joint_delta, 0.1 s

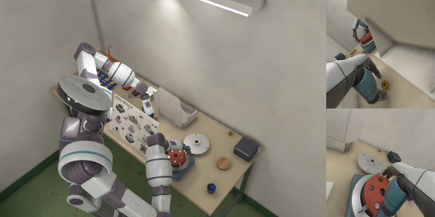R joints 58 21 -74 128 11 -101 65, 474 108 905, 2 -3 -100, 97 25 1, 119, tips 21 -24 146, 30 141 147, 6 140 149. L joints 99 106 -120 121 115 -37 -78, 315 476 845, 0 0 -100, -42 91 0, 25, tips 21 -26 153, 22 -89 155, 9 -54 93. Torso joints 517. Base. Camera 388 -939 2440, 2 69 -72, 100 -7 -4

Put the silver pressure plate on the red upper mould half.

Rt500500500i500499501m500500500 L500500500500500500500501t500500500i500500500m500500500 B500500500
